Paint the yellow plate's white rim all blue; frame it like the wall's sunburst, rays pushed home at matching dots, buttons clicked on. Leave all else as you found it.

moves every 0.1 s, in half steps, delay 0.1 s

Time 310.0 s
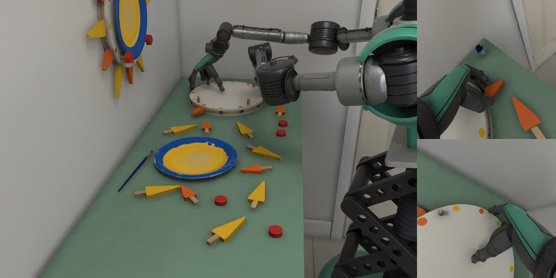C527 R495641624517598492411519541096t516488623i524610623m506610624r490540566l479539560e591591602 L552645609501600501465501407023t518471624i525433625m506434625r490457556l478458551e540591503

Ri499486504m500489502
Ri499485505m500488502
Lt495471489m499515494
Ri498485504m500488502
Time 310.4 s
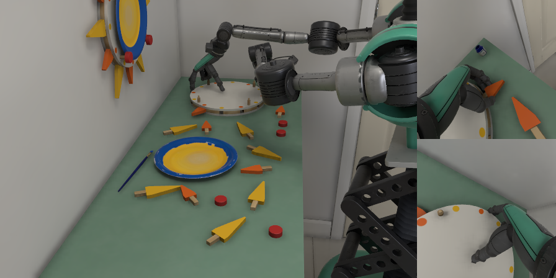C527 R495641625517598492411519541096t516488623i524609623m506609625r490540566l479539560e591591602 L552645609501600501464501407023t518471624i525433625m506434625r490457556l478458551e540591503

Ri498484504 L491500500t495478492i498511497m499512495
R504502498m500489502 L496500500t498492498i499504499m500504499
R502500499i498485504m500489502 L503500501t500501500i500499500m501500500e499492503
L515500499t500501500m501499500
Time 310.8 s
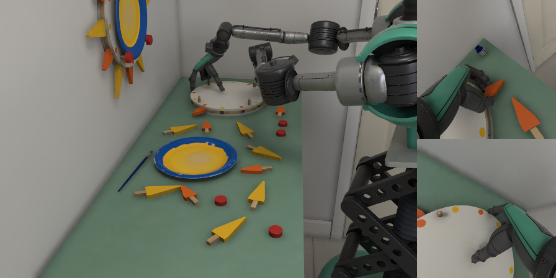C527 R494641625517598492411519541096t516488623i524606624m506606625r490540566l479539560e591590602 L552645609501600501465501406024t518472624i525433625m506434625r490457556l478458551e540591503

R504500498i499488503 L528498498t500501500i500498500m500498500
Rm500494500 L527498496
Ri499493501m501496500 Li500499500
Rm501498500 Lm500501500
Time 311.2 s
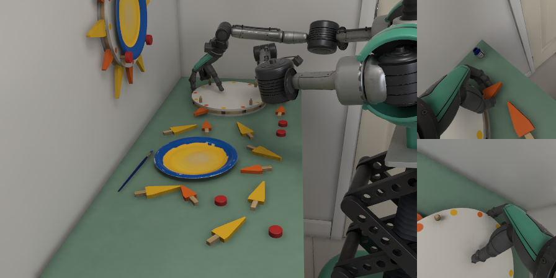C527 R494641625517598492411519542096t516488623i523600626m506600627r490540566l479539560e590590601 L556645609500600501465501406029t518475625i525431625m506432625r490457556l478458551e540590503

Rm501500500 Lt497499500i498504500m500502500r500503510l501503508
Ri500495501m500501499 Li498506500m500504500
Rm500503499 Li499506500m500504500
Rm500504499 Li500506500m500499500
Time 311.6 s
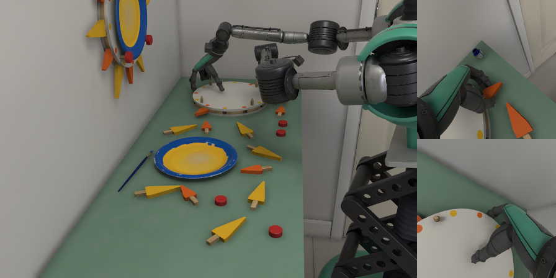C527 R494641624518598492411520542096t516487623i523598626m507600626r490540566l479539560e591590601 L556645609500600501465501406027t516475625i524433626m506433625r490460563l479461557e540590503

Rm500505499 Lt500492498i500503499m500502499
Rm500504500 Lt501479494i499507497m500507497r500500497l500499498
Ri499495501 Lt502470490i498512495m499513495l501500497
Lt501477493i498511496m499510496
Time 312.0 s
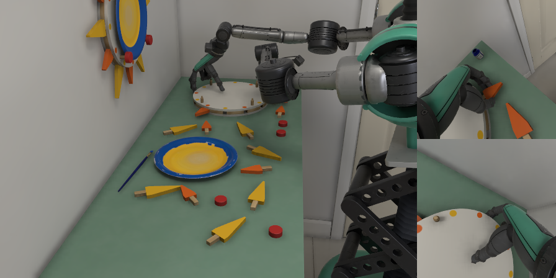C527 R495641625518598492411520542096t516487623i523598626m507605625r490540566l479539560e591590601 L556645609500600501465501406024t516474624i524435626m506434625r490460566l479461559e540590503

Lr500500497l501500497
R504500500 L496498500t501476492i498513496m500512496r500500497
R508500498 L489498501t502473490i498514495m500513495l500500498
Ri500495501 L481500503t502470488i497516494m500514494r500500497l500500498
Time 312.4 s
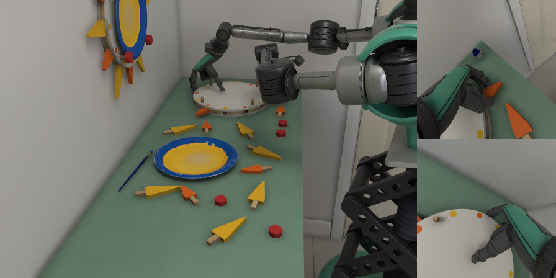C527 R495641624518598492411520542096t516487623i523598626m507606625r490540566l479539560e591590601 L556645609500600501465501406023t516473624i524435625m506434625r490460561l480461555e540590503

L475500503i497516495l500500498
Ri499491502 L469500504t500471489r500499497l500499498
L462500503
L462502503
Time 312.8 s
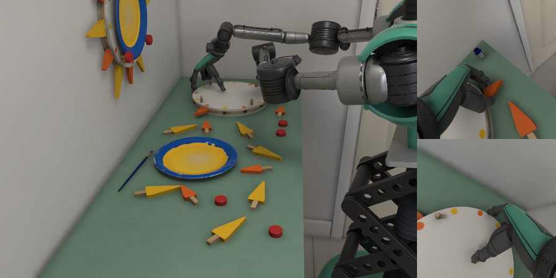C527 R495641624517598492411519541096t516488623i524603625m507606625r490540566l479539560e592591602 L554644610501600501464501407022t520471624i524434626m507434625r490460559l479461553e540591504

L462502503t496472489i497518494r499499499l500499499
hold
hold
Lt494472489r500499499l500499499
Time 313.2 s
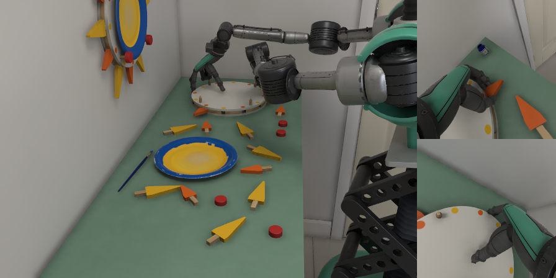C527 R495641624517598492411519541096t516488623i524605624m507607625r490540566l479539560e591591602 L550644610501600501464501407022t521472624i525434626m507434625r490459557l479459552e541591505

hold
hold
Rm500498500
Rm499497500
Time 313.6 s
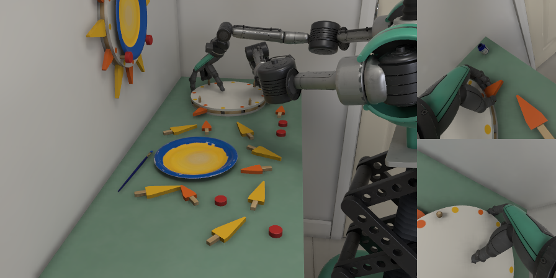C527 R495641624517598492411519541096t516488623i524606624m507608625r490540566l479539560e591591602 L549644610501600501464501407022t521472624i525434626m507434625r490458556l478458551e541591505

Lt493472489r500499499
hold
Rm500496501 L487500500
Ri498485504 L482500500
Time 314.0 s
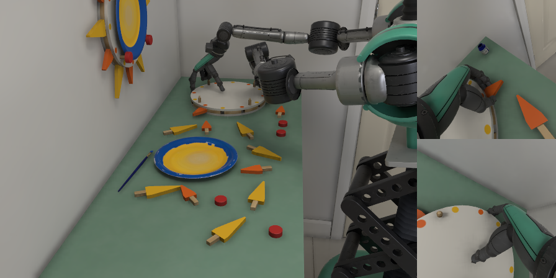C527 R495641624517598492411519541096t516488623i524607624m506608625r490540566l479539560e591591602 L549644610501600501465501406022t520472624i524434626m507434625r490457556l478458551e541591505

L478500500t493471489
Rm500495501 L475502499
Rm500494501 Lt499470488
Rm500493501
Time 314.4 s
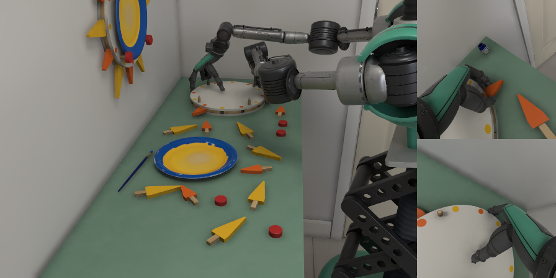C527 R495641624517598492411519541096t516488623i524609623m506609625r490540566l479539560e591591602 L549644611501600501464501407023t520472624i525434626m507434625r490457556l478458551e542591505

Rm500492501
Rm500491501
hold
Rm500490501 L484500499
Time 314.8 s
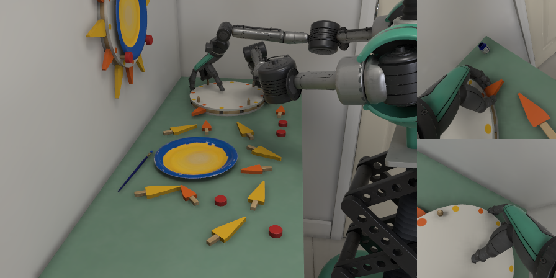C527 R495641624517598492411519541096t516488623i524609623m506610625r490540566l479539560e591590602 L548644611501600501464501407022t521471624i525434626m508434625r490457556l478458551e542591505

Rm500489501
hold
Ri497482504
Rm500488502
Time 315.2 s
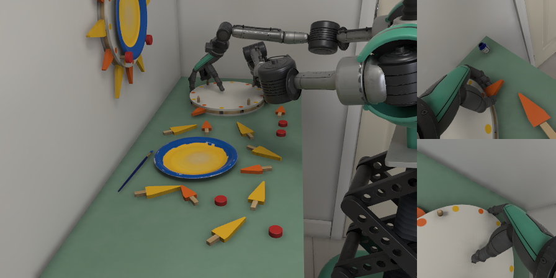C527 R494641624517598492411519541096t516488623i524609623m506609624r490540566l479539560e591590602 L548644611501600501464501407022t521471624i525434626m508434625r490457556l478458551e542591505

hold
Rm500487502
Ri497483505
Rm500486502
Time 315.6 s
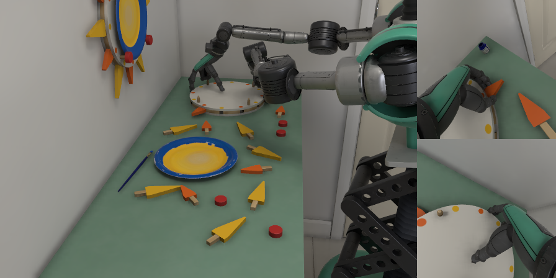C527 R494641624517598492411519541096t516488623i524608623m506609624r490540566l479539560e591590602 L548644611501600501464501407022t521471624i525434626m508434625r490457556l478458551e542591505

hold
Rm499485502
hold
hold
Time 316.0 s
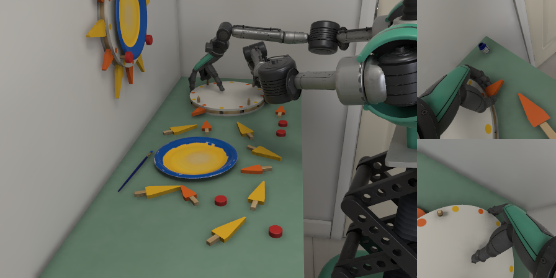C527 R494641624517598492411519541096t516488623i524609623m506608625r490540566l479539560e591590602 L548644611501600501464501407022t522471624i525434626m508434625r490457556l478458551e542591505

Rm500485502
Rm500484502
hold
hold
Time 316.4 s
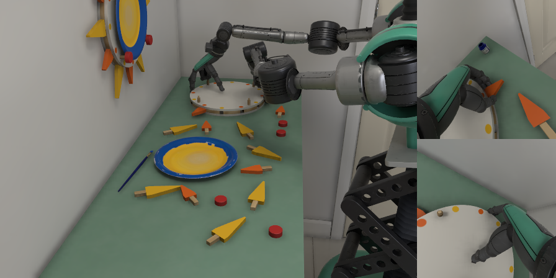C527 R494641624517598492411519541096t516488623i524608623m506608625r490540566l479539560e591590602 L548644611501600501464501407022t522471624i525434626m508434625r490457556l478458551e542591505

Rm500484502
hold
Rm501483502
hold
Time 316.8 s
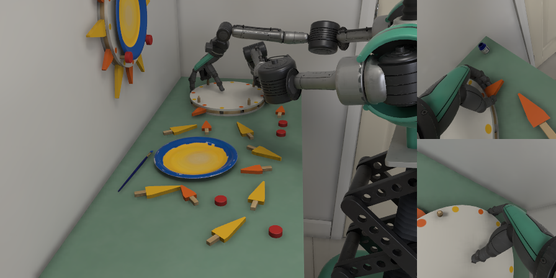C527 R494641624517598492411519541096t516488623i524608623m506608625r490540566l479539560e591590602 L548644611501600501464501407022t522471624i525434626m508434625r490457556l478458551e542591505

hold
Rm500483501
hold
hold
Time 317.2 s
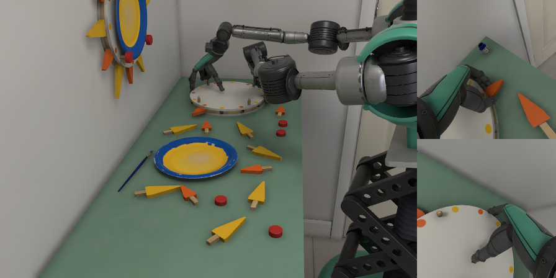C527 R494641624517598492411519541096t516488623i524608624m507607625r490540566l479539560e591590602 L548644611501600501464501407022t522471624i525434626m508434625r490457556l478458551e542591505

Ri498484504m500483501
hold
hold
Rm500483501
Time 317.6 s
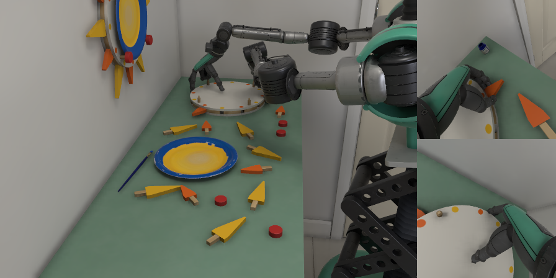C527 R494641624517598492411519541096t516488623i524607624m506607625r490540566l479539560e591590602 L548644611502600501464501407022t522471624i525434626m508434625r490457556l478458551e542591505

hold
hold
Rm500483501
hold
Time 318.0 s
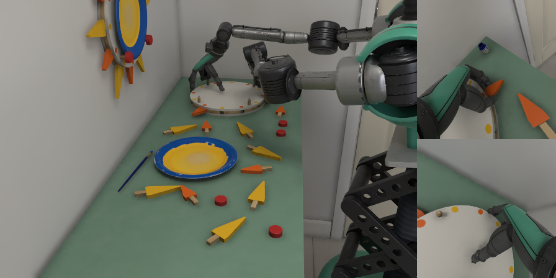C527 R494641624517598492411519541096t516488623i524607624m507607625r490540566l479539560e591590602 L548644611502600501464501407022t522471624i525434626m508434625r490457556l478458551e542591505

Ri497485504
hold
hold
Rm499482501
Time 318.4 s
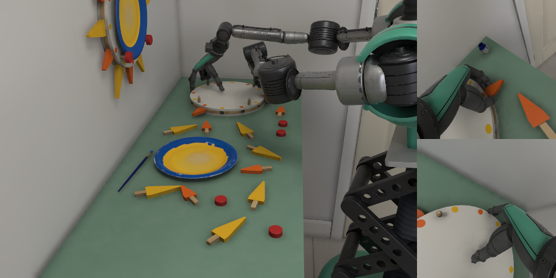C527 R494641624517598492411519541096t516488623i524607624m507607625r490540566l479539560e591590602 L548644611502600501464501407022t522471624i525434626m508434625r490457556l478458551e542591505

hold
hold
Rm500482501
hold
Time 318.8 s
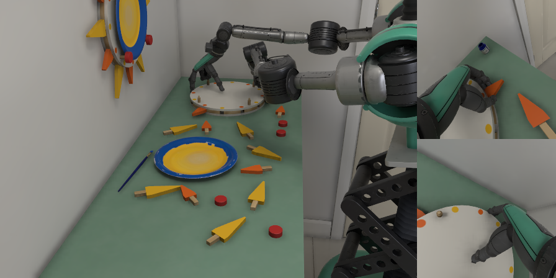C527 R494641624517598492411519541096t516488623i524607624m506607625r490540566l479539560e591590602 L548644611502600501464501407022t522471624i525434626m508434625r490457556l478458551e542591505

hold
hold
hold
hold
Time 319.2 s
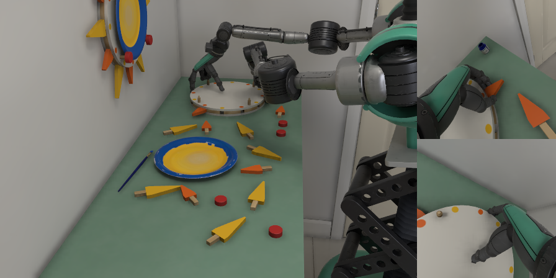C527 R494641624517598492411519541096t516488623i524607624m506607625r490540566l479539560e591590602 L548644611502600501464501407022t522471624i525434626m508434625r490457556l478458551e542591505

hold
hold
hold
hold
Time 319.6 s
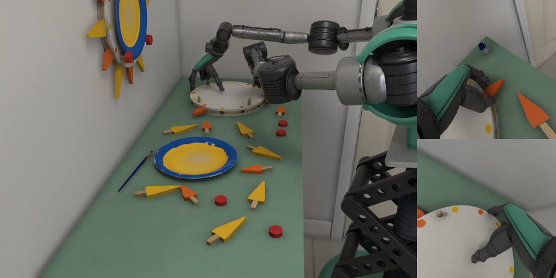C527 R494641624517598492411519541096t516488623i524607624m506607625r490540566l479539560e591590602 L548644611502600501464501407022t522471624i525434626m508434625r490457556l478458551e542591505

hold
hold
hold
hold
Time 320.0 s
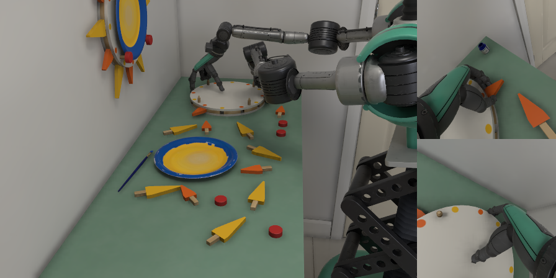C527 R494641624517598492411519541096t516488623i524607624m506607625r490540566l479539560e591590602 L548644611502600501464501407022t522471624i525434626m508434625r490457556l478458551e542591505

hold
hold
hold
R499500503m501481501 L493500499501498502500t498480494i498512497m498510497
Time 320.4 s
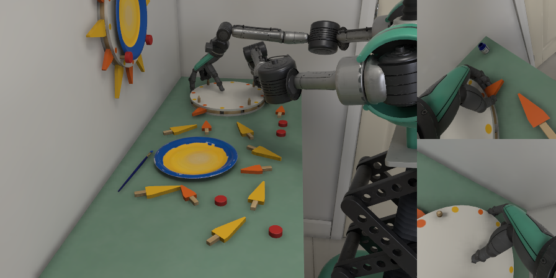C527 R494641624517598492411519541096t516488623i524607624m506607625r490540566l479539560e591590602 L548644611502600501464501407022t522471624i525434626m508434625r490457556l478458551e542591505

R489494505500500500500 L500500500500500500500t499495499i499503499m500502499
R489474505 L502500499t500501500i500499500m500499500
R495452504500502500500m500487500 L502498499t500501500i500498500m501498500
R506436504500510500500m500492500 L506490499t500501500i500498500m500498500
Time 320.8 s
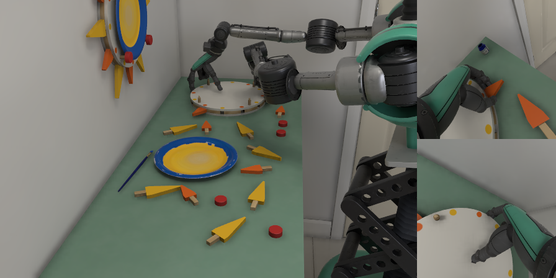C527 R492640625517598492411519541096t516488623i522599626m507598626r490540566l479539560e588588599 L549644611502600500463501407025t522473624i525433626m508433625r490457556l478458551e542591505

R512438505500516500500i501502499m500502500 L510482497t500502500i500498500m500498500
R517460512500526500500i502511497m500514499 L513470498t498507500i500494500m500494500r500501502l500501501
R520482513500536500500i502512497m500515499 L510460497500502500500t496504500i499498500m499497500r500503503l501503503e489476496
R525498515500540500500i501509498m499511499e521506525 L501446484500512500500t495507500i499494499m499492500r500502506l501502505e482466491
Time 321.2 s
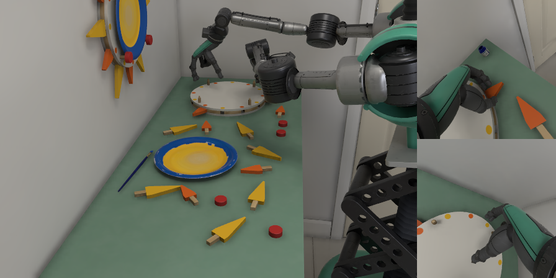C527 R494629627516598490415519550093t516487623i522596627m507595626r490540566l479539560e590585602 L550641610501600501464501407031t522476624i525429626m508430625r490457556l478459551e541590505

R527500514500540500500i501504499 L491442464498522501500t495508500i499493499m499492500r500501504e475468477
R528498515500540500500m500502500 L476458432498530501500r500500503l500500503e463486451
R527500514500540500500m500501500 L462484405498532501500r500499504l500499503e453504427
R527500514500540500500 L453500390500532500500l500500503e453514414
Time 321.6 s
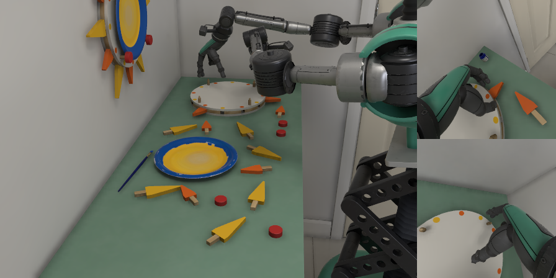C527 R499628630513598486433519571096t516488623i524605625m506606625r490540566l479539560e594586606 L549631604501600500452500412048t516484624i524422625m507421625r490459561l479461556e536585500

R526500512499540498500 L452504388498532501500l500500502e461514412
R527498514500542500500 L454502387498534501500r500500502l500500502e468512417
R528500515500542500500 L455506386498534501500r500501501e474512419
R528500515500540500500 L454504387498534501500l501500501e479508421
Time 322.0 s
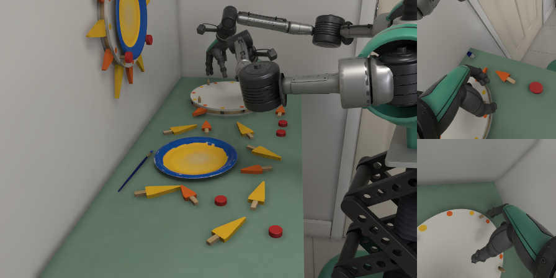C527 R504629632508598482456519587096t516488623i524604625m506606625r490540566l479539560e596587608 L539631582500600500434500425051t516486624i524420625m507420625r490459565l478461559e527587482

R527500514499540498500 L454504389498534501500r500501501e486506427
R529500513499540498500 L458504396497532499500e491504436
R529500513500540500500 L464502408497528499500
R529500515500540500500 L474502433498520501500
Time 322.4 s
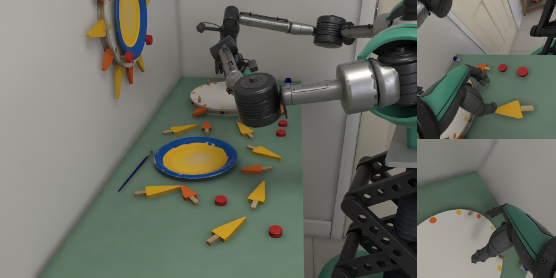C527 R510629635503598480482520596096t516488623i524604625m506606625r490540566l479539560e597588609 L530632560499600500419499442051t516486624i524420625m507420625r490460566l479461560e524588467

R527500514500538500500 L483502457498514501500
R523500511499532498500 L492502479
R520502508499526498500
R512500505500518500500
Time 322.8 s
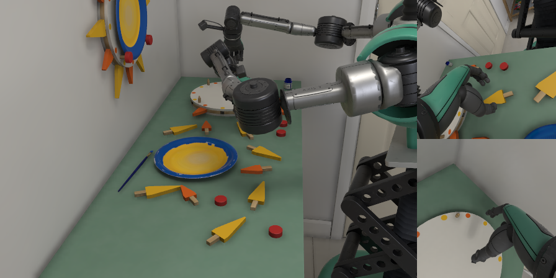C527 R515629638498598480507520598096t516488623i524604625m506606625r490540566l479539560e598588610 L526632550498600500413499450051t516486624i524420625m507420625r490460566l479461560e524589461

R506498504500512500500
hold
R503498501
hold
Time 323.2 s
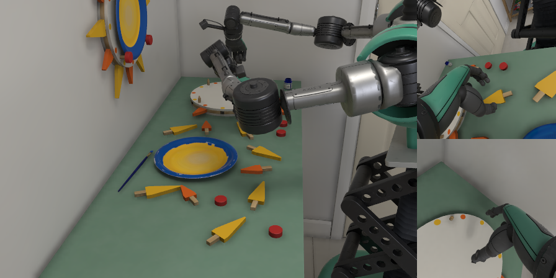C527 R516629639496598480517520596096t516488623i524604625m506606625r490540566l479539560e598588609 L526632550499600499413498451051t516486624i524420625m507420625r490460566l479461560e524589461

hold
hold
hold
hold
